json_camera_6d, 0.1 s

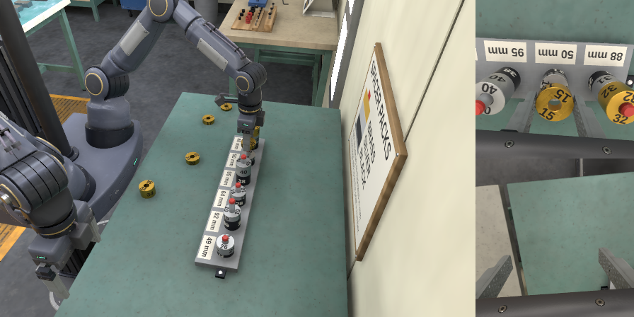R -300 197 677, -1 74 67, 19 -66 73, 110. L 33 -52 1113, -1 74 67, 23 -65 72, 45. Base. Camera 1666, 1 -74 -67
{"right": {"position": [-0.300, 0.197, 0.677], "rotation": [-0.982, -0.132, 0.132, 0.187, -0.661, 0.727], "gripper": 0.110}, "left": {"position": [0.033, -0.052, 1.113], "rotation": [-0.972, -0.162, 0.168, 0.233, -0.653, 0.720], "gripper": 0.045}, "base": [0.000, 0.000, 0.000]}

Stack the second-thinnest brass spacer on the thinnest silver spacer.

{"right": {"position": [-0.300, 0.197, 0.677], "rotation": [-0.982, -0.132, 0.132, 0.187, -0.660, 0.727], "gripper": 0.110}, "left": {"position": [0.033, -0.048, 1.116], "rotation": [-0.972, -0.162, 0.167, 0.233, -0.653, 0.721], "gripper": 0.025}, "base": [0.000, 0.000, 0.000]}
